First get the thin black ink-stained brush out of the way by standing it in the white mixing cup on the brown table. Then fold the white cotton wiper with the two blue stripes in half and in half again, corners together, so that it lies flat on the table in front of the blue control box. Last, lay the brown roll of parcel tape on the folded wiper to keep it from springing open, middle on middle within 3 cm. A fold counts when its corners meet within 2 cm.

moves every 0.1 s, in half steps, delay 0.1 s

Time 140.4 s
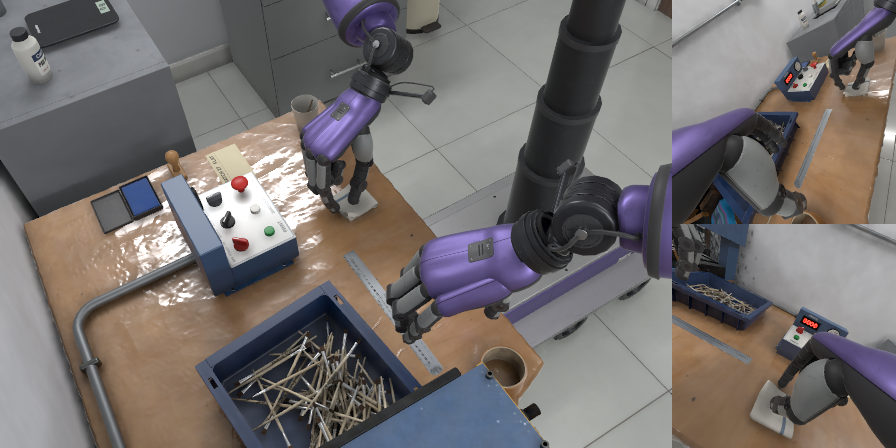C552 R482774480502597474417487446012t526554718i527607720m511577629r483571614l463569604e470671628 L532743392500600500600500492112t526487718i537349719m507349719r478348713l452344691e676629349

R498502498i499504500
R498500498t500492500i500505500
R498502498i500504500
hold
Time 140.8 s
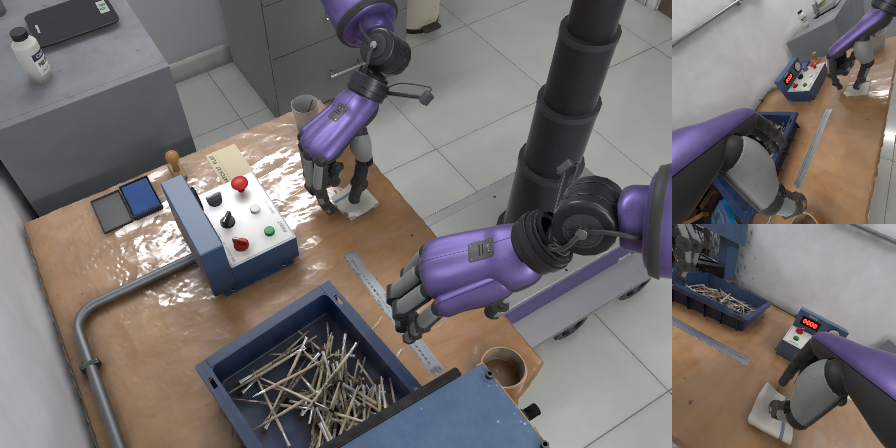C552 R481774479502597474417487446022t526546717i527611719m511577630r483571615l463569604e470671628 L532743392500600500600500492112t526487718i537349719m507349719r478348713l452344691e676629349

R502500500t500498501i499502500
R502494500t500500501
R502486502t499501501e493490489
R501472504500498502500t500503500e486480491
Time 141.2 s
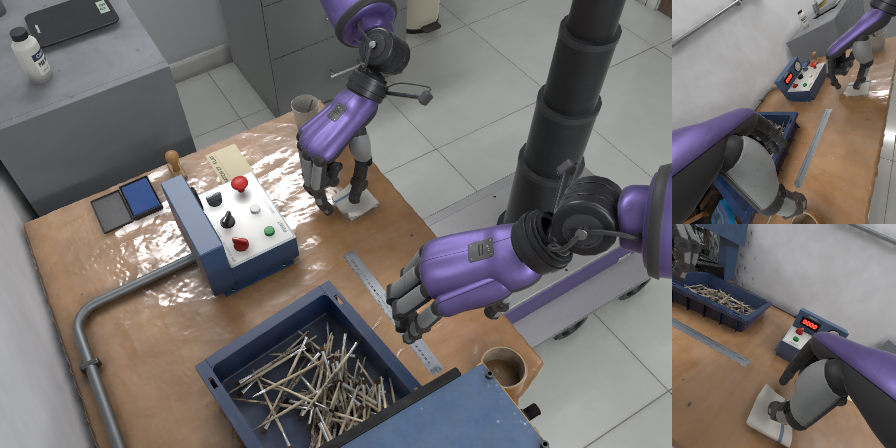C552 R481773479502597474417487446025t526544718i527613719m511577630r483571615l463569604e470670628 L532743392500600500600500492112t526487718i537349719m507349719r478348713l452344691e676629349

R495456507502496502500t500498500i500507500e481468496
R485440516509492502500t501493499i500512500e469448501
R477428524513488501500t500493500e458426503
R470420531517482502500t500496500e452408507
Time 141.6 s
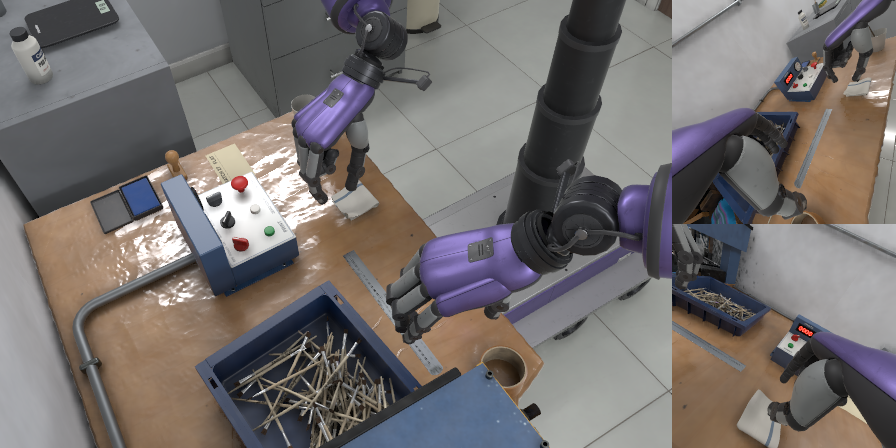C552 R478763482500597477420487442033t526541718i527622719m511577630r483571615l463569604e466664629 L532743391500600500600500492112t526487718i537349719m507349719r478348713l452344691e676629349

R463414537521478501500e452396507 L504500501
R461410537523476501500e455390508 L512500497
R460414542523476501500e461392511 L523506491
R455424547519478502500e470398523 L536512480
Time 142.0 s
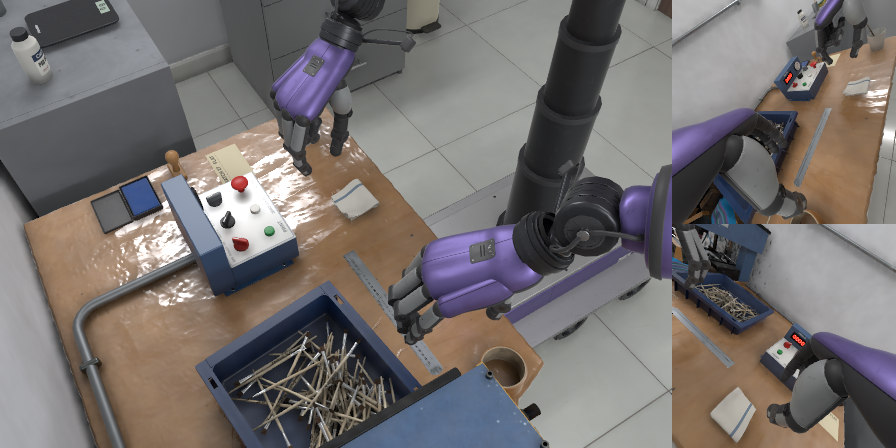C552 R470746490500600491430493429037t526538718i527625719m511577630r483571615l463569604e457644634 L533744391500600500600500492112t526487718i537349719m507349719r478348713l452344691e677629349

R451436554515476501500 L551518470
R443456564510476500500 L565524463
R436468572506476499500 L571526459500500500500
R431478577502476498500e506440574 L567532462
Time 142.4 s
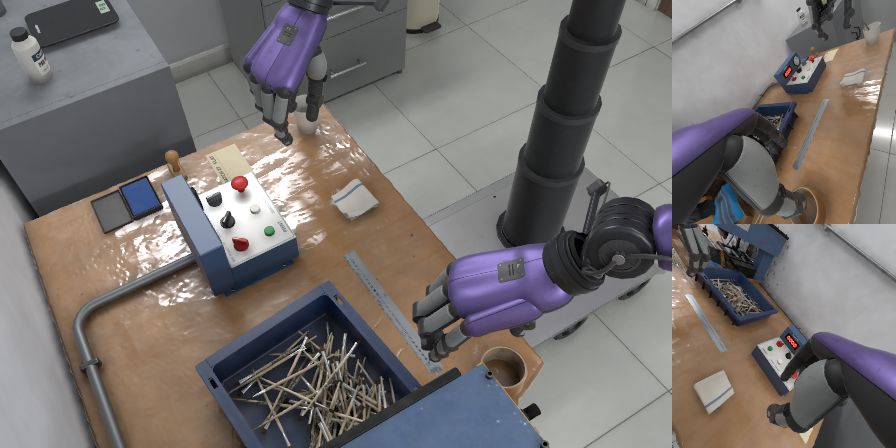C552 R459735503499600500444500417037t526538718i527625719m511577630r483571615l463569604e453626645 L544748384500600500600500492112t526487718i537349719m507349719r478348713l452344691e686626349

R429480577500476498500e510442572 L556536467
R430482573498478498500e511448559 L542540476
R439482567500480498500 L528538486
R454486551500486500500 L513530495
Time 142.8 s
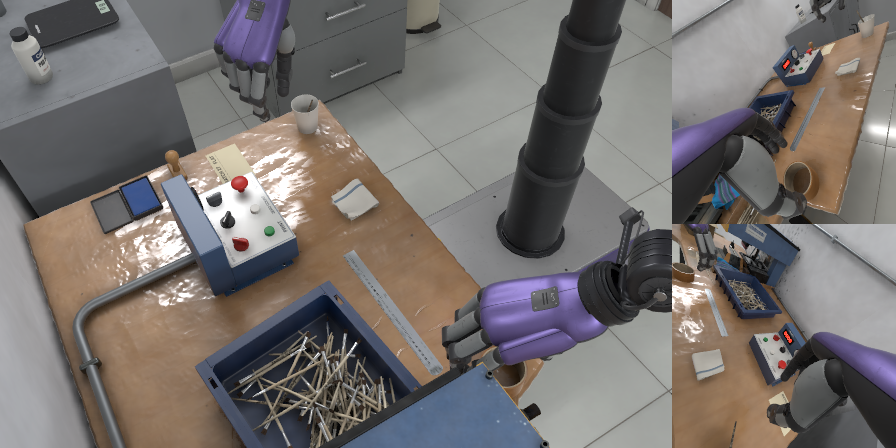C552 R445731518500600500461500408037t526538718i527625719m511577630r483571615l463569604e456613664 L555756377499600501600501492112t526487718i537349719m507349719r478348713l452344691e695623351

R471488533500492500500 L504518499
R487496517 L502510502
R497498505
R502498502502500502500
